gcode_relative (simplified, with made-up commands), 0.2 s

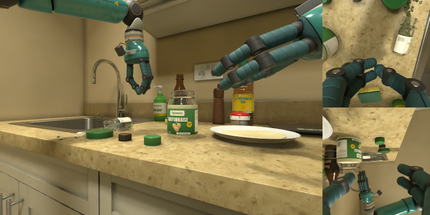R 456 55 130, 16 90 -40, -98 18 0, 68, tips 0 -43 146, 12 42 147, -12 42 147. L 591 342 138, 17 0 -98, 8 100 1, 0, tips 0 5 144, 12 -7 145, -12 -6 146. Camera 178 42 86, 88 47 -1, 47 -88 0

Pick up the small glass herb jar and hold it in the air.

T1 G91 G1 X0.0 Y-0.1 Z0.0 A0.0 B0.0 C0.0 S67.9
T2 G91 G1 X-8.9 Y8.4 Z-4.1 A2.8 B-3.7 C-14.4 S47.2
T2 M100 (thumb) 0.0 18.3 0.3
T2 M100 (index) 0.0 -13.1 0.3
T2 M100 (middle) 0.0 -15.9 -0.6
